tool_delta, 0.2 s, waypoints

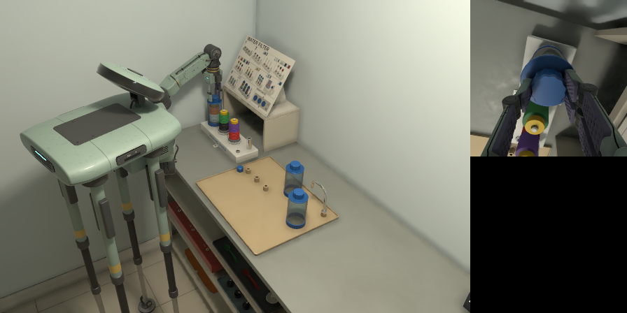R -111 1035 2041, 1 100 0, 71 -1 70, 42. Base. Camera 1243, 0 57 82, 100 0 0

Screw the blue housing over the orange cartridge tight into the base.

R500500501500500553488 B500500500
